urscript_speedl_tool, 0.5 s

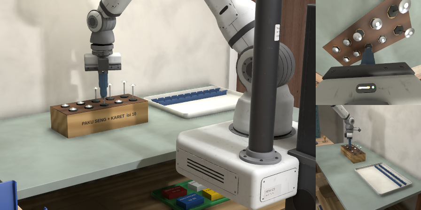R -170 389 1605, 0 100 1, 99 0 16, 0. Base. Camera 506, 0 26 97, 100 0 0

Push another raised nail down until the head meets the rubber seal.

speedl(in_tool([0.002, 0.002, 0.013, 0.00, 0.00, 0.00]), a=5)
rq_move(254)
set_base([0.000, 0.000, 0.000])
